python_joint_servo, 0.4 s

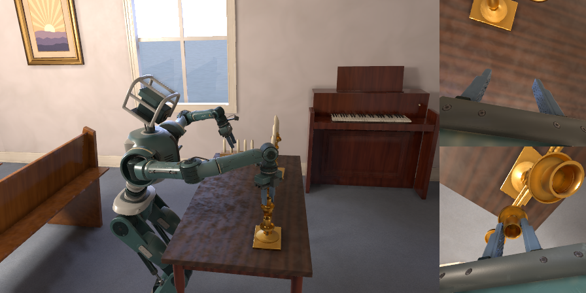R joints 101 27 -88 43 -88 103 -121, 615 -291 244, 0 0 -100, 68 73 0, 29. L joints 73 95 -53 128 -90 84 34, 378 389 236, 41 -1 -91, 0 -100 1, 73. Torso joints 295. Base. Camera 661 -1538 930, -18 92 -34, 98 18 -3
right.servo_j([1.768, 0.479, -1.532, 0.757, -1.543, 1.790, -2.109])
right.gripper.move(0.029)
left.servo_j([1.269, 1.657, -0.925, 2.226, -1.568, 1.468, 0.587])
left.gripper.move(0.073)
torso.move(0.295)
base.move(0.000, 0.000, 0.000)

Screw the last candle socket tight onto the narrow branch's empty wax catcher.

right.servo_j([1.788, 0.481, -1.592, 0.760, -1.492, 1.767, -1.257])
right.gripper.move(0.000)
left.servo_j([1.267, 1.658, -0.927, 2.226, -1.570, 1.465, 0.587])
